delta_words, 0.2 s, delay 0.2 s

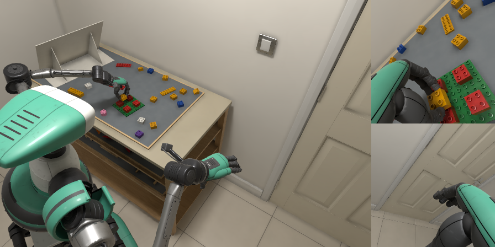R 113 741 481, 22 96 16, 78 -27 56, 96, tips 15 -12 123, 21 106 124, 4 106 125, -13 107 122, -28 104 102. L -321 991 1138, 0 100 1, -65 1 -76, 26, tips 15 -26 124, 24 -66 125, 6 -67 125, -10 -42 56, -22 -41 51. Base. Camera 1071, 1 73 69, 100 -2 0

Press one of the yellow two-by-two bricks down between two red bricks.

R right 0 L right 4 down 11 near 27 tipnear 1 cw 2 close 15t503475492i498514496m500512496r500500500l500500500 B500500500
